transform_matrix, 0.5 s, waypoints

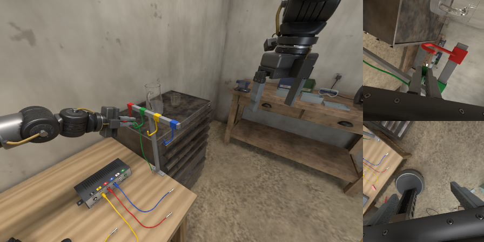R 391 -354 481, 0 0 -100, 0 -100 0, 110. L 693 29 316, 48 -78 -40, 33 -26 91, 10. Base. Camera 136 -26 636, 81 -25 -53, -29 -96 0
right matrix: 1.000 -0.001 0.002 0.391 -0.001 -1.000 0.002 -0.354 0.002 -0.002 -1.000 0.481; gripper: 0.110
left matrix: 0.816 0.327 0.478 0.693 0.564 -0.265 -0.782 0.029 -0.129 0.907 -0.400 0.316; gripper: 0.010
base: 0.000 0.000 0.000

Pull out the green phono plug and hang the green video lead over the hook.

right matrix: 1.000 -0.001 0.002 0.391 -0.001 -1.000 0.001 -0.353 0.002 -0.001 -1.000 0.481
left matrix: 0.635 0.566 0.526 0.706 0.556 0.138 -0.820 0.015 -0.536 0.813 -0.227 0.219; gripper: 0.000
